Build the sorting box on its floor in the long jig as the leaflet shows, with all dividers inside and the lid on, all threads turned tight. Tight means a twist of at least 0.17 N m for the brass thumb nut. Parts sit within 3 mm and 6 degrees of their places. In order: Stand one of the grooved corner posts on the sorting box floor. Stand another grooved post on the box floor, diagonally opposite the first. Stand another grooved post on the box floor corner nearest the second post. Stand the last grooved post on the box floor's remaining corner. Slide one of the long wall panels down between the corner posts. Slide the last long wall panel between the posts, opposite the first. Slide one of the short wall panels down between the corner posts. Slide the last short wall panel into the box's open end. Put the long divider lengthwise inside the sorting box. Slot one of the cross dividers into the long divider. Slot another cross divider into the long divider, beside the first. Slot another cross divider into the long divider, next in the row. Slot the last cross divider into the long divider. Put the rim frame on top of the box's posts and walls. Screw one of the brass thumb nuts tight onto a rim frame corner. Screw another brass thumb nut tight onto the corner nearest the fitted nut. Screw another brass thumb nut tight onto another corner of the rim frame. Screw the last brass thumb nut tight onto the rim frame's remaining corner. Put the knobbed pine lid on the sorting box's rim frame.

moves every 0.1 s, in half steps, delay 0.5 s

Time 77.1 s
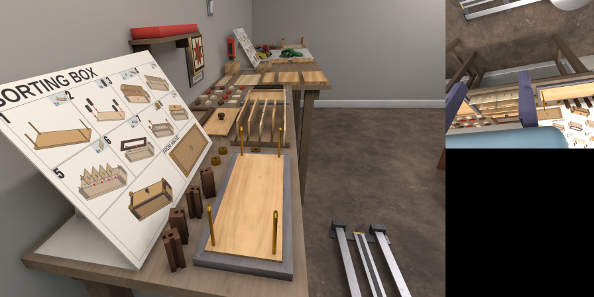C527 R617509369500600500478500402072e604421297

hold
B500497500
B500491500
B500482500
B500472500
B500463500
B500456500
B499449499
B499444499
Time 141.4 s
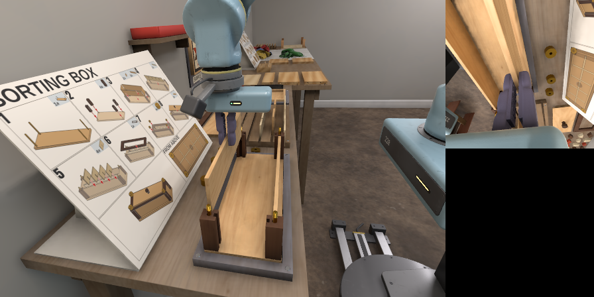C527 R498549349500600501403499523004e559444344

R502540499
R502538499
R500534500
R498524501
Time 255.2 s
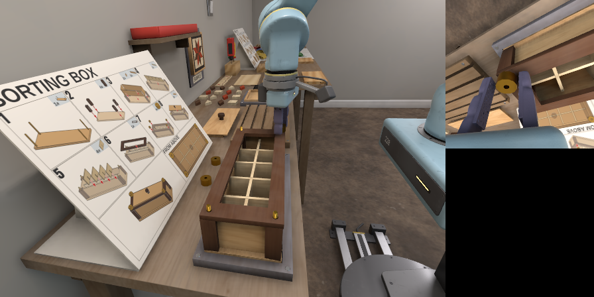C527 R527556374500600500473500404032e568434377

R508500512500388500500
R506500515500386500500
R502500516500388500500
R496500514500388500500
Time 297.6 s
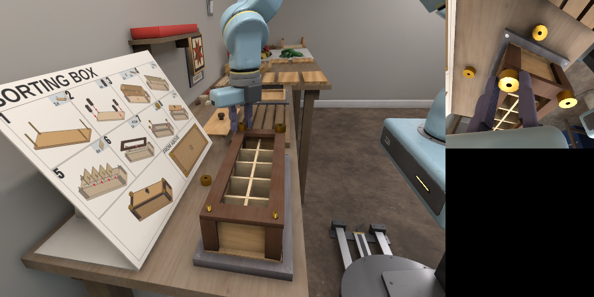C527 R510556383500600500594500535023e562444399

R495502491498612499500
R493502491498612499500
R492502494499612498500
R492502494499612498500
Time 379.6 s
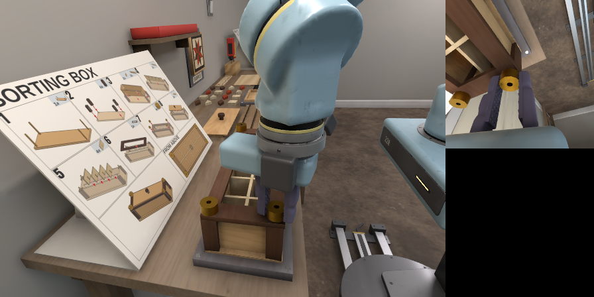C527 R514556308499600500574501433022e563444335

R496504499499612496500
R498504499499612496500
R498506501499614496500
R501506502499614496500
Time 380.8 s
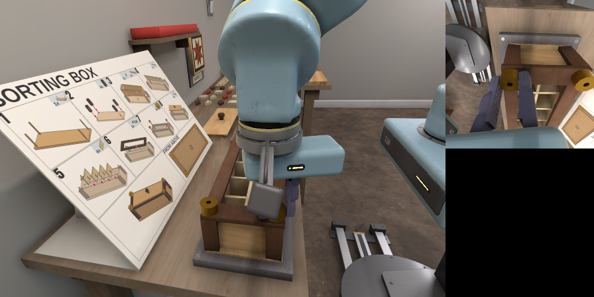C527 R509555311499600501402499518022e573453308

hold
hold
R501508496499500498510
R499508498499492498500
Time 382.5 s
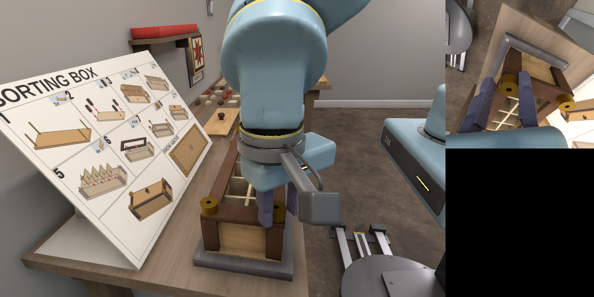C527 R510556308500600500422500438032e569449318

R514500504500386500500
R512500507500386500500
R510500512501388502500
R508498514501388502500
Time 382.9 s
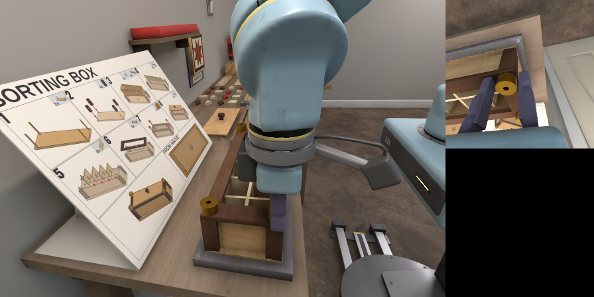C527 R513556306500600500498500400032e566446327

R506500513500388500500
R500500515500386500500
R498500515500386500500
R494498516500386500500
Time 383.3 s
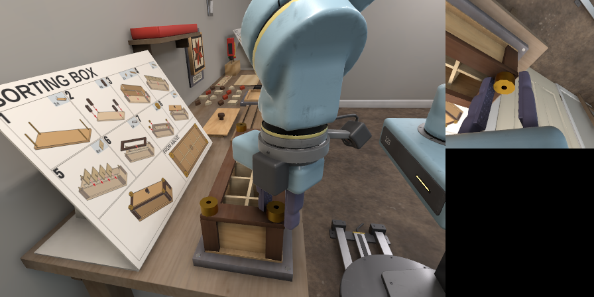C527 R515556307500600500576500435032e563444335

R492500515500386500500
R488500508498388501500
R487500504500396500500
R490500503500434500500
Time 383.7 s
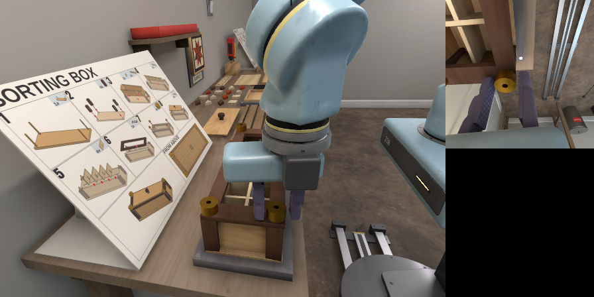C527 R516556310500600500599500516032e558444345

R498500499500476500500
hold
R499500498
R499500498500502500468
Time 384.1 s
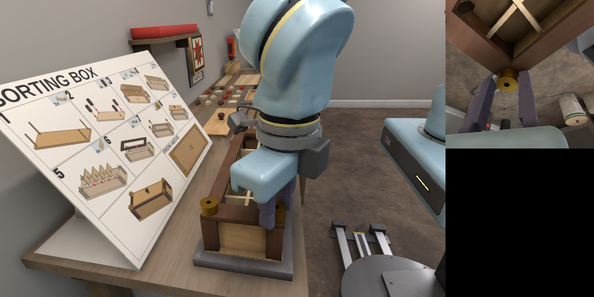C527 R514556313500600500552500585032e553446355

R501500498500510500500
R503500497498524501500
R507502494498560501500
R508502492499594498500
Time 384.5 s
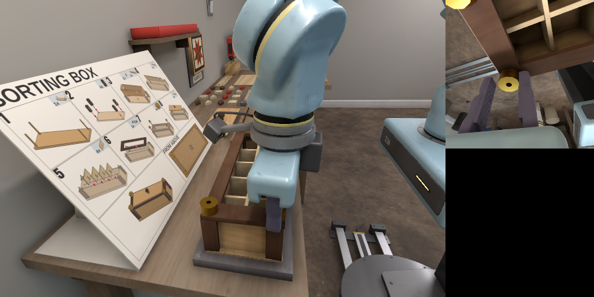C527 R514556313500600500533500594032e553447356

R509502489499610498500e523490456
R507502490500614500500e526490453
R507502488500612500500e521494455
R504502486499612498500e519496457
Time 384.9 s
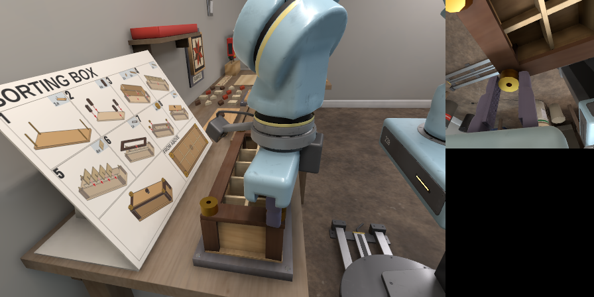C527 R514556313500600500547500588024e554446353

R503502487499614498500
R501502487499614498500
R499504488499614498500
R497504490499614498500
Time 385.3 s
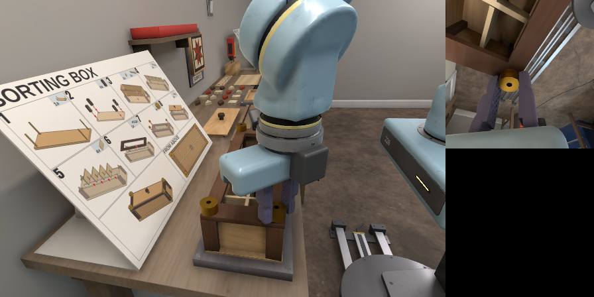C527 R515556311500600500597500525023e559444344

R495504491499614498500
R496504493499614498500
R495504495499614496500
R495504497499614496500e515514456
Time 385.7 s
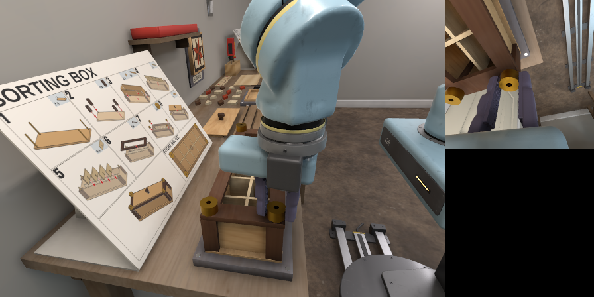C527 R515556308499600500582501443023e563444335

R496506499499616498500
R496506501499614498500
R499506502499614496500
R499506504499616496500
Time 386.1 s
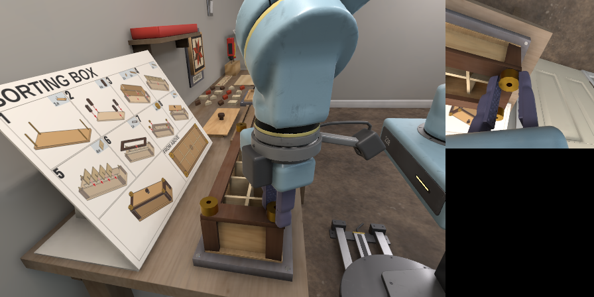C527 R512556307499600501511501401023e566446326

R502506506499614496500
R504508505499614498500
R507508504499614496500
R510508506499616496500e519530449
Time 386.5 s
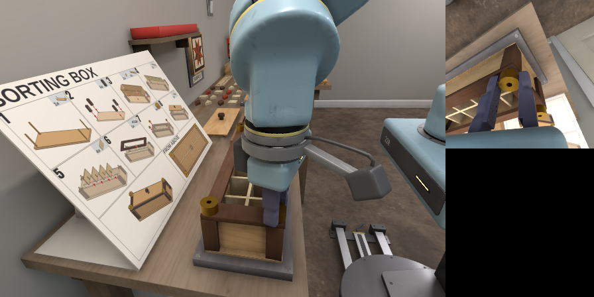C527 R510556308499600501431500427023e569449317

R512508505501616496500
R513510503501608496500
R510508499499570496500
R507508496499526498500
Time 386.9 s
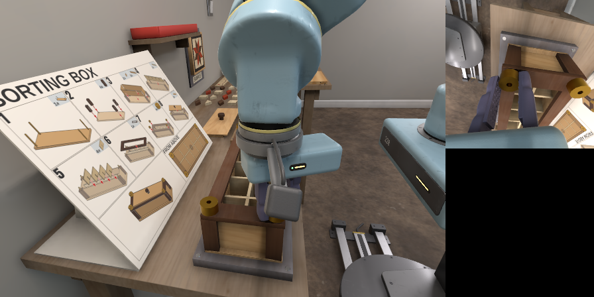C527 R509555311499600500400499504023e573453309

hold
hold
R503508497499500498510
R501508498499492498509
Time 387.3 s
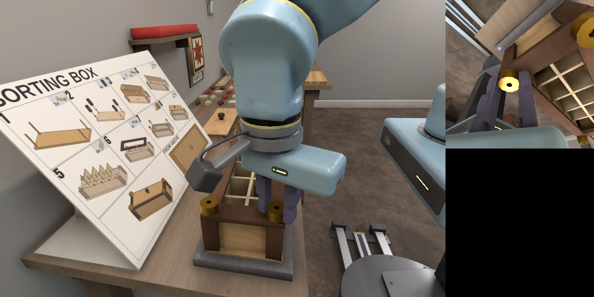C527 R510555313499600500434499575023e577458300

R498506492499452498500
R494504487498408501500
R495502483498388501500
R497500482498384501500
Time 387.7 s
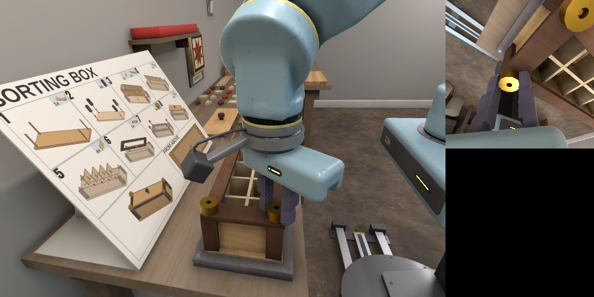C527 R510555313499600500438499579024e577458300

R501500481498384501500
R504498484498382501500
R506498486500384500500
R507498488500386500500
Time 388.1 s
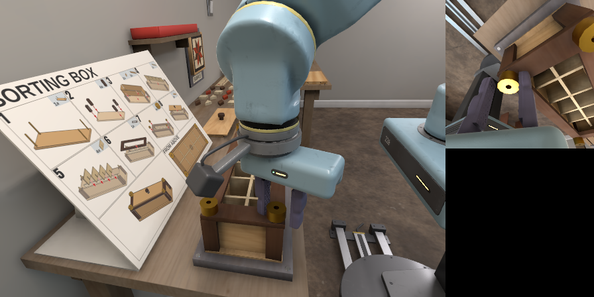C527 R509556312499600500410499543033e573455306

R508500492500388500500
R510500493498388501500
R513498496498386501500
R515498500501384502500
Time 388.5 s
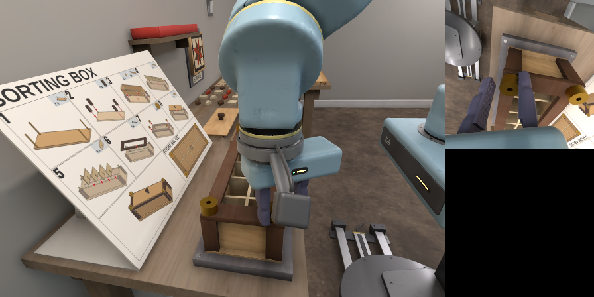C527 R510556308500600500410500456033e570450316

R515500502501386502500
R514500504500386500500
R511500509500388500500
R509500510498386501500
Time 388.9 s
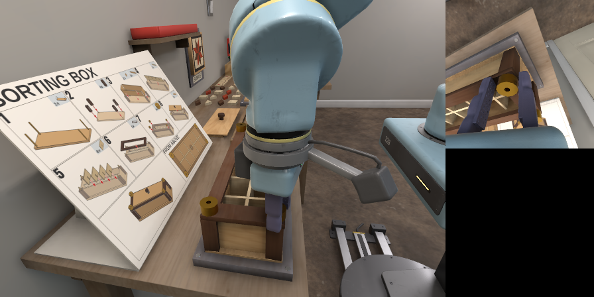C527 R512556306500600500476500403033e566446325

R508498512498386501500
R506498515501386502500e488496539
R502500514501386502500e487500537
R498500515500386500500e481502543
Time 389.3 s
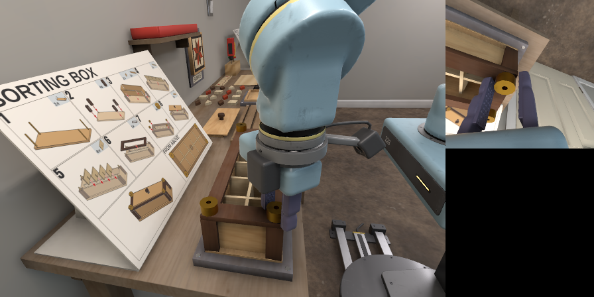C527 R515556307500600500559500420033e563444334

R494500516500386500500e477506546
R492500515500386500500e477508546
R490500509500390500500e478512539
R487500504500394500500
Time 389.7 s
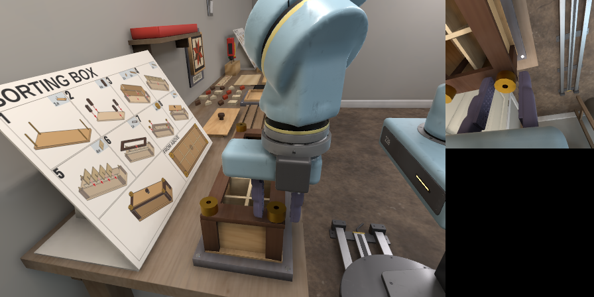C527 R517556309500600500600500495033e560444343

R490500501500432500500
R496500501500476500500
hold
hold
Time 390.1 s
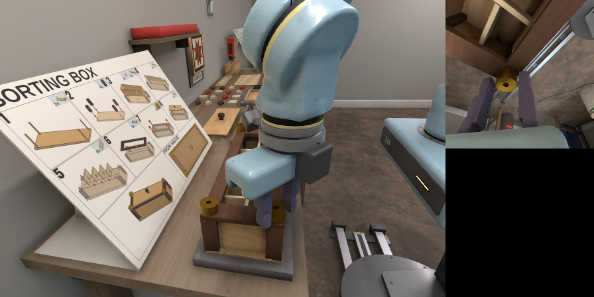C527 R515556313500600500568500573033e555445352

R501500498500512500467
R503500497500528500500
R507500494498562501500
R508500492498596501500
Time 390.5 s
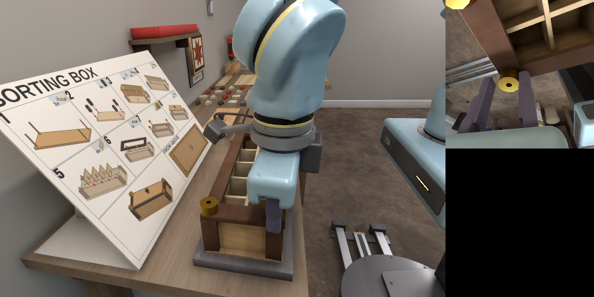C527 R514556313500600500533500594033e553447355

R507500490499610498500
R507500490499612498500
R506502490500614500500
R506502490499612498500
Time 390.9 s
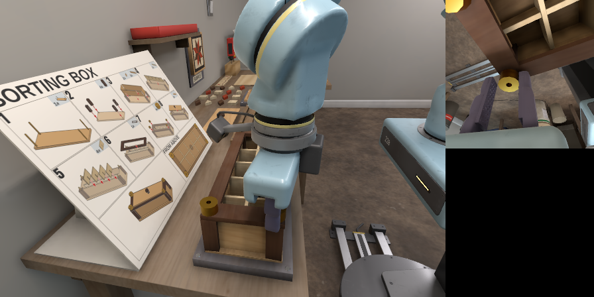C527 R514556313500600500548500588024e554446353

R503502489499612498500
R501502489499612498500e520502453
R501502489499612496500e520504453
R500502492499612496500
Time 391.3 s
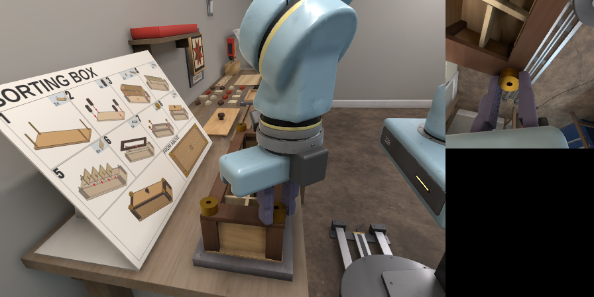C527 R515556310500600500597500523022e559444344

R500504492499612496500
R498504492498614494500
R496504495498614494500
R497504497498612494500
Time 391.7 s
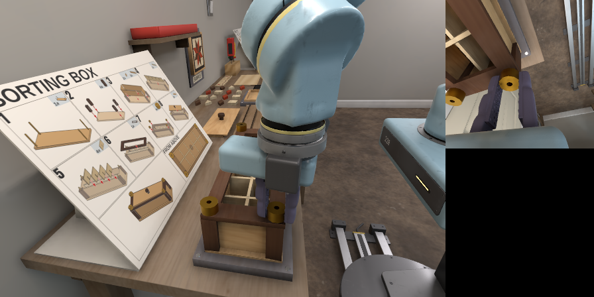C527 R514556308499600500581501441022e563444335

R498504499499612496500
R498506499499614496500
R500506500499614496500
R501506502499612496500
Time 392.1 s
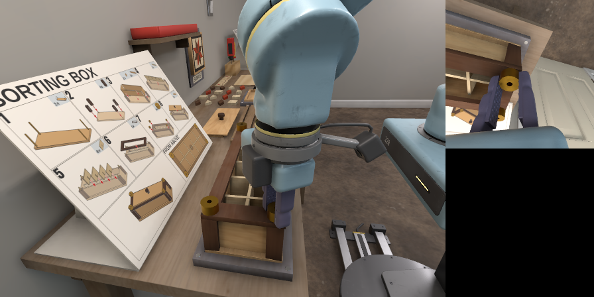C527 R512556308498600500508500400022e566446326

R502506501499612496500e516524452
R502506501499612496500
R505508503501612496500
R507508502500614494500
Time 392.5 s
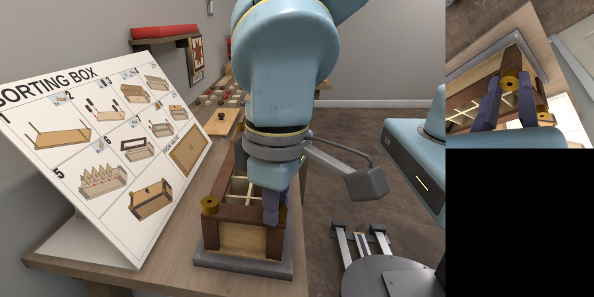C527 R510556309498600500429499429022e569449318

R509508502499614496500
R510508499499604498500
R509508495499564498500
R505508495499522498500
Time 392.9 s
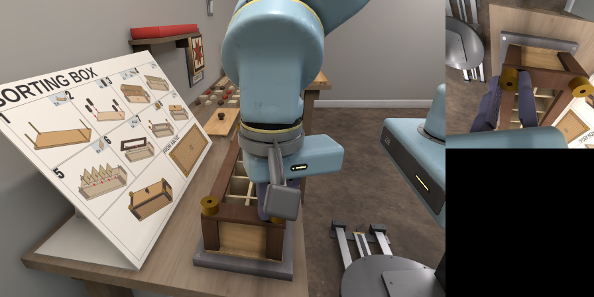C527 R509556311498600500400498507022e573453308

R504508493
hold
R502508493499500498510
R501508496
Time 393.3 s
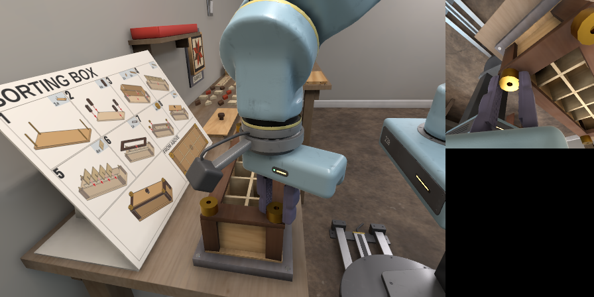C527 R510555313499600500435499576022e577458301

R499508496499490498500
R498504492499448498500
R495502489500406500500
R496502485498388501500
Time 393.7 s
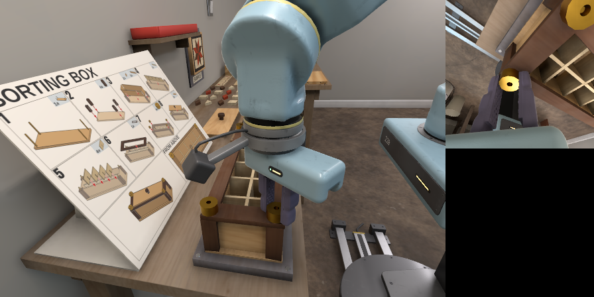C527 R511555313499600500439499579022e577458301

R497502482498382501500
R501500481498382499500
R503500482500382500500
R506500486500384500500
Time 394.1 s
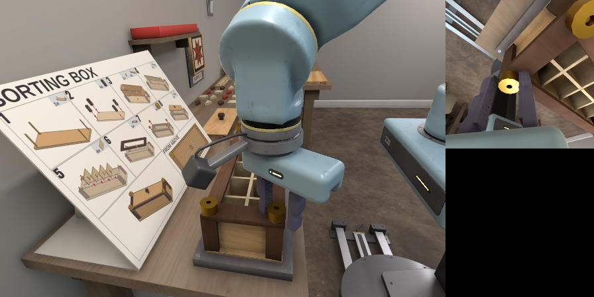C527 R510556312500600501421499561032e575456304

R507500488498384501500
R510498491498386501500
R512500492500386500500
R513500496501386502500
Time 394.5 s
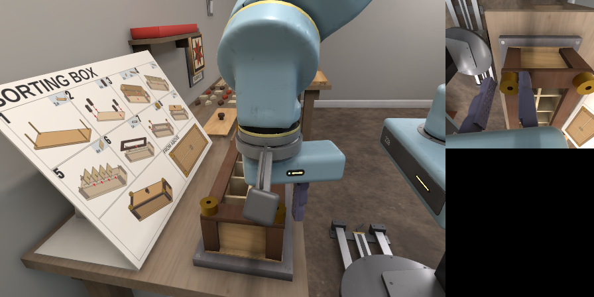C527 R509556309500600500402500479032e570451314

R513500501499386502500e491488534
R515498502500386500500e489488534
R514498504500384500500e486490539
R511500509500386500500
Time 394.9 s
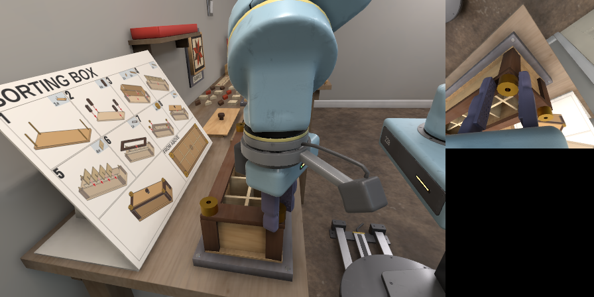C527 R511556306500600500455500411032e567447323

R510500512501386502500
R508500512499386502500
R506500515498386501500
R500498515500386500500
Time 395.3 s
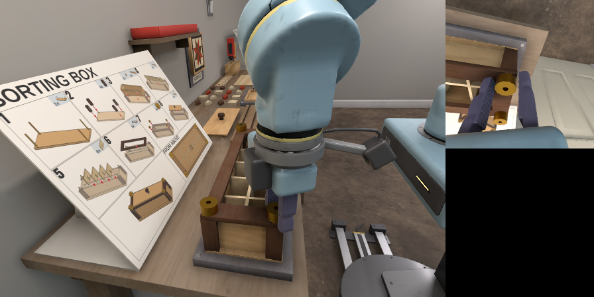C527 R514556306500600500541500409032e564445331

R498498515500386500500
R496500514500388500500
R491500513500388500500
R488500508500388500500
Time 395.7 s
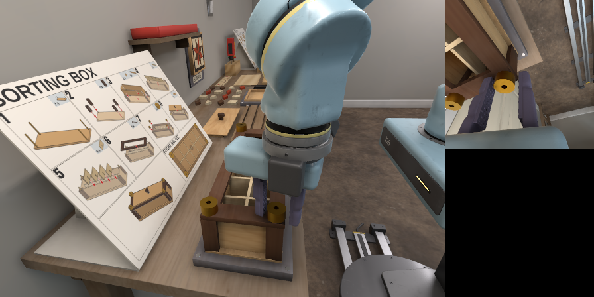C527 R516557309500600500596500473032e560444341

R487500506500394500500
R490500503500432500500
R496500501498476501500
R499500498
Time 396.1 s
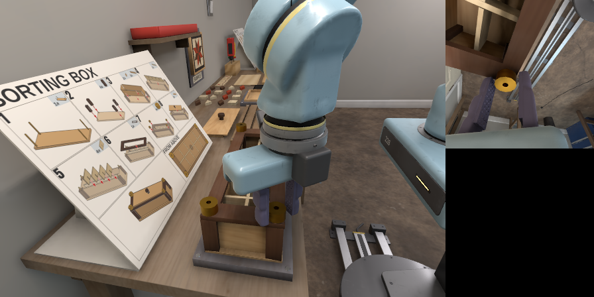C527 R516556312500600500583500557032e556445351

hold
hold
hold
R501500498500512500468
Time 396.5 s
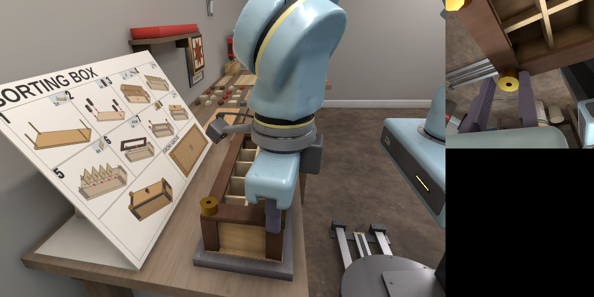C527 R514556313500600500534500594032e552447356

R503500497500528500500
R507502494500560500500
R510502493500592500500
R510502491499606498500
R508502492499608498500e523490456
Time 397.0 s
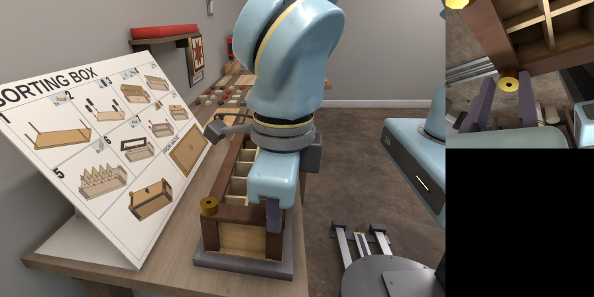C527 R514556313500600500535500594032e552447356

R507502490499608498500
R506502490501608498500
R506502490501608498500
R504502491501608498500
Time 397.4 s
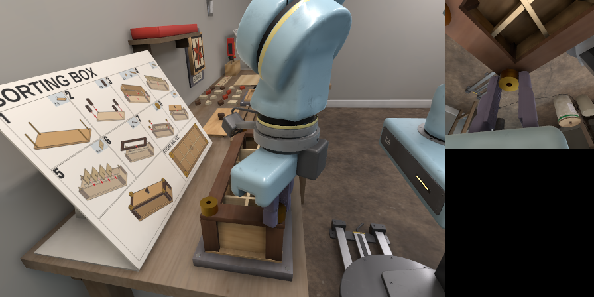C527 R515556311500600500577500564022e556445350

R502502491499608496500
R502504491499610496500
R500504492501610496500
R500504494501608496500
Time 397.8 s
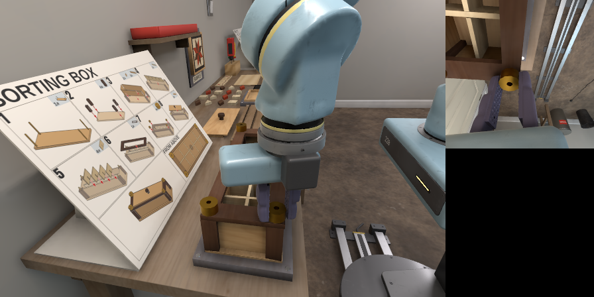C527 R515556309499600500599501487022e560444340

R498504494498610494500
R499504496498608494500
R497504497499608496500e515514456
R498506499499608496500
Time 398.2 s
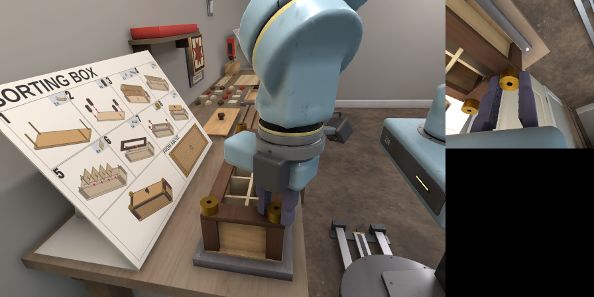C527 R514556308498600500558501419022e564444332

R498506499499608496500
R500506500499608496500
R501506502499610496500
R502506501501610496500
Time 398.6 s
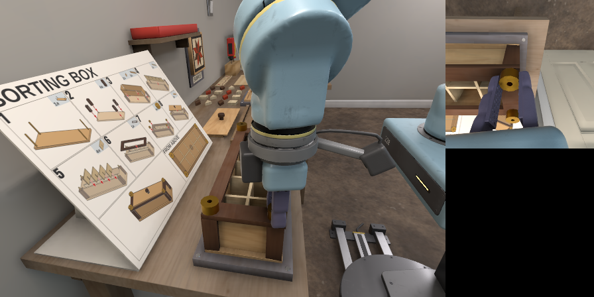C527 R511556308499600500480500402022e567447323

R504508501501608496500
R505508503501610496500
R507508502499610496500e520530451
R509508502499606496500
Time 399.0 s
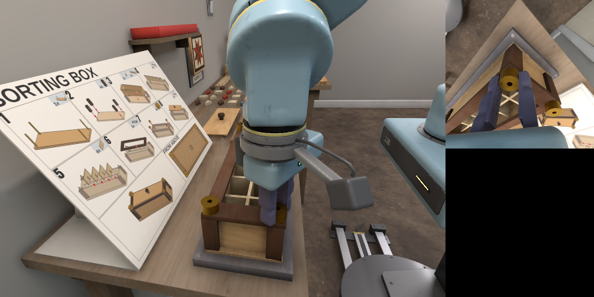C527 R510556309499600500415499448022e570449316

R510508499501590498500
R510508497501570498500
R507508496499540498500
R505508495499514498500
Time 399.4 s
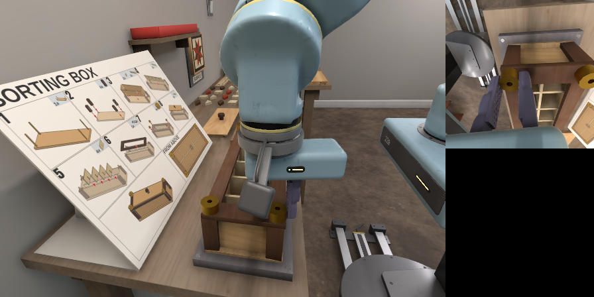C527 R510556312499600500404499527022e574454307

R504508493
hold
R504508493499500498510
R501508496
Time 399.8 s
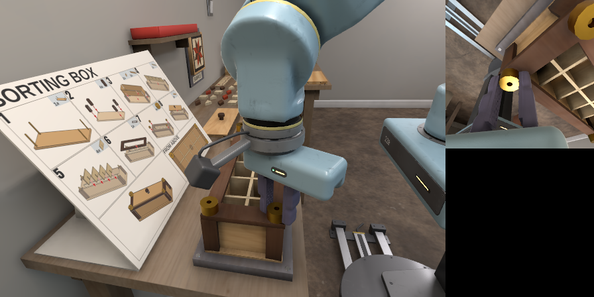C527 R511556313499600500436499577022e577458301

R499508496499492498500
R498504492499452498500
R495504489498410499500
R496502485498390501500
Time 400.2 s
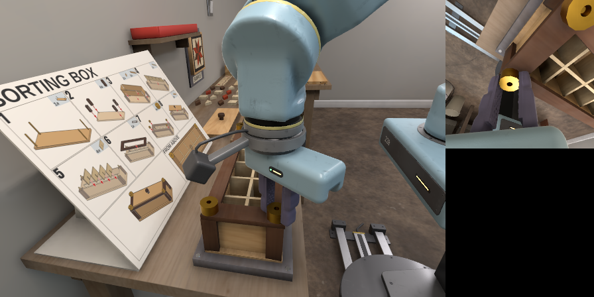C527 R511556313499600500438499579022e577458301

R497502480498386501500
R500502479498386501500
R503500482498388501500
R506500484500388500500
